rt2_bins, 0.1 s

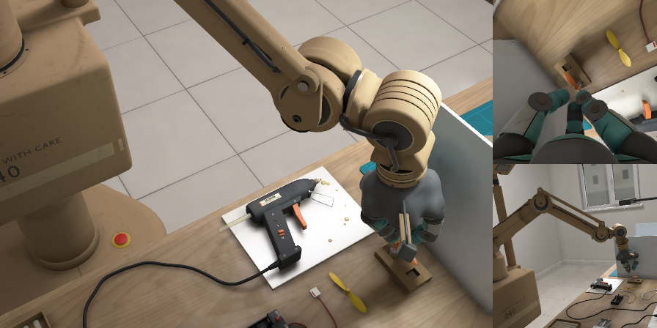R 642 403 836, 13 15 -98, -91 -36 -18, 9, tips 0 -20 120, 12 7 121, -10 6 120. Camera 893 -1 1473, -55 34 -76, 52 85 0

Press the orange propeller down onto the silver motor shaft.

0 123 125 138 133 122 124 190 128 126 128 131 129 127 125 129 127
